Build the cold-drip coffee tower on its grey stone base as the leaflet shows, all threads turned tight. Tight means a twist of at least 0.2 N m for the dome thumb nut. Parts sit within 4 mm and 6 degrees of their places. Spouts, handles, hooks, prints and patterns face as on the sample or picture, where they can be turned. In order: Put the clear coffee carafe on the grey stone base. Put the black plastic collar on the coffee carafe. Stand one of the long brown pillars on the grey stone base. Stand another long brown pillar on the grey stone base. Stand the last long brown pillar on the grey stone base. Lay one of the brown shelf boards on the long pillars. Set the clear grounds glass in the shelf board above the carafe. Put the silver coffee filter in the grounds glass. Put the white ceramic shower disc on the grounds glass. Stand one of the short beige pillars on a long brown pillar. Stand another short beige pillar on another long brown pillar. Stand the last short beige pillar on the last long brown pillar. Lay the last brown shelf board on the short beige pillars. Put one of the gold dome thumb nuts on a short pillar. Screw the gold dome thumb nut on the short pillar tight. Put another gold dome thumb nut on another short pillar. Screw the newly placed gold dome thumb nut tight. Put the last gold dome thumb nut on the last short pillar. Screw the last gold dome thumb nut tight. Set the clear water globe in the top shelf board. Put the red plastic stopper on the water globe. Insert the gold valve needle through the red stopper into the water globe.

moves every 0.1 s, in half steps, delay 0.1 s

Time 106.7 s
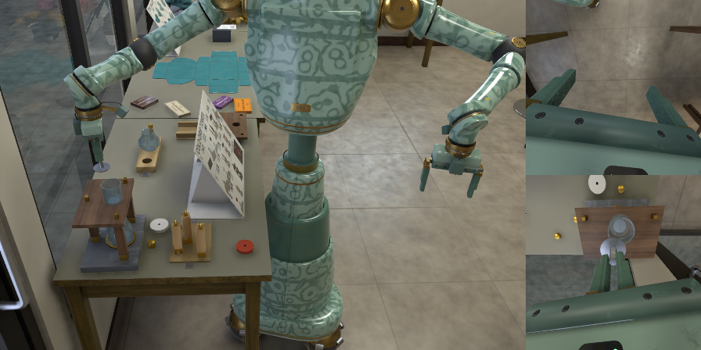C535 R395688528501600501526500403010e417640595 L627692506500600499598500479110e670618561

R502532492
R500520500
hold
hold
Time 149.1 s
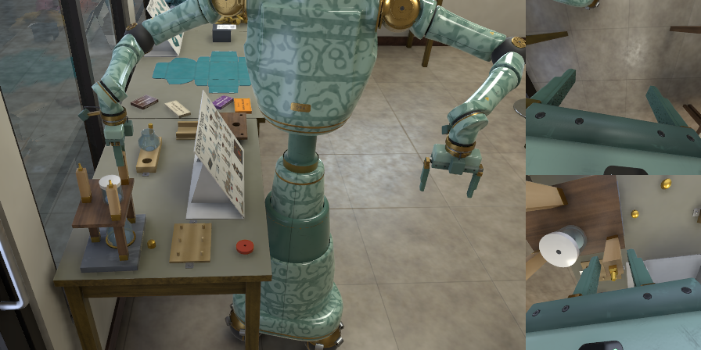C535 R403699548499600500488500599042e411633619 L627692506500600499598500479110e670618561

hold
R503492501
R501480502
R498466501
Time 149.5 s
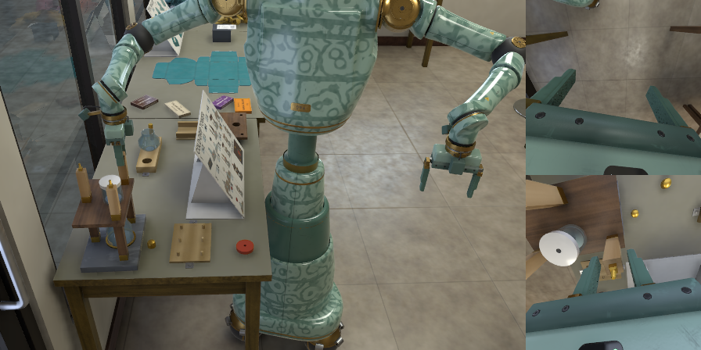C535 R403698548499600500488500599042e410632619 L627692506500600499598500479110e670618561

R500450500
R500436500
R500424500
R500428500
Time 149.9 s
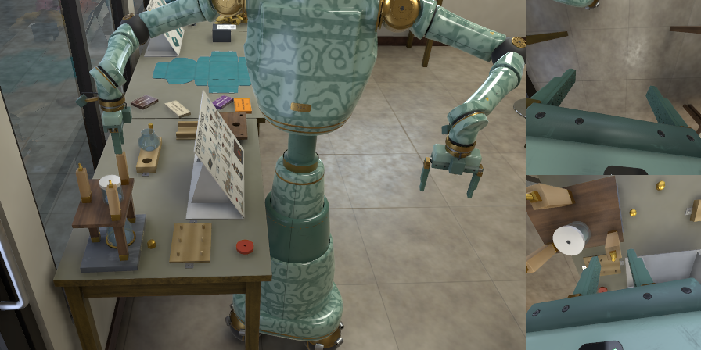C535 R403684548499600500488500599042e407624620 L627692506500600499598500479110e670618561

R499446503
R498468501
R500486500
hold
